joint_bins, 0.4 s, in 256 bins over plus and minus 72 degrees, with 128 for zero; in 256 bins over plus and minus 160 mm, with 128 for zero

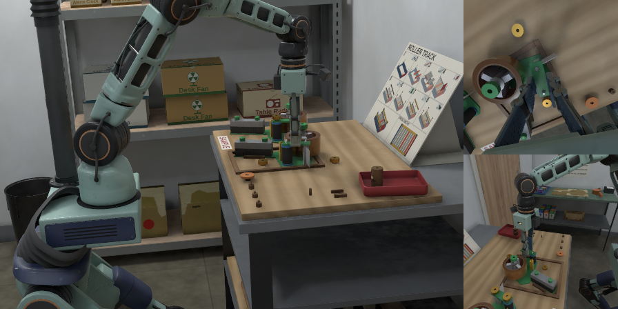R joints 16 28 44 93 -21 67 -134, 512 138 98, 1 0 -100, -24 -97 0, 22. Torso joints 219. Base. Camera 160 -1558 614, 10 95 -31, 99 -12 -5

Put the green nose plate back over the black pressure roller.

128 127 128 128 128 128 129 61 128 128 128 128
